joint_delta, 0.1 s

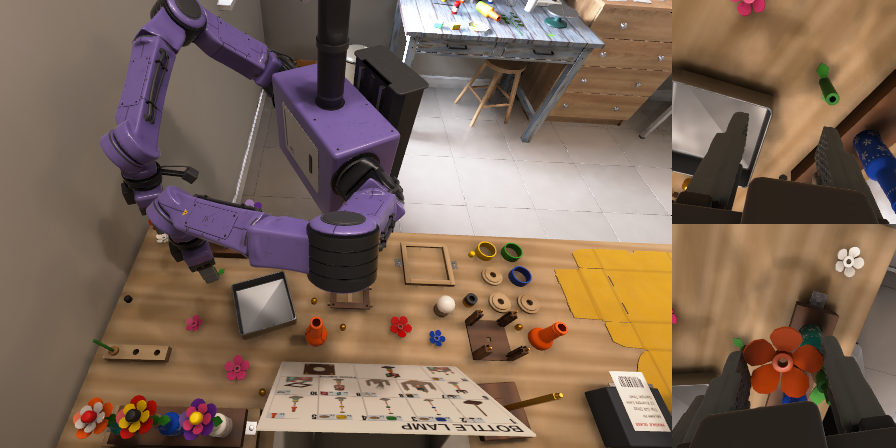R joints 134 8 57 90 -27 -81 90, 492 7 202, 12 -1 -99, -6 -100 0, 54. L joints 137 37 48 116 -37 -81 79, 436 145 150, 0 0 -100, -5 -100 0, 52. Torso joints 649. Base. Camera 382 580 833, -32 -49 -81, -87 48 5

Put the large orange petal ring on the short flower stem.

R565535485566539491579499 L412499474417428543457500 B500500500
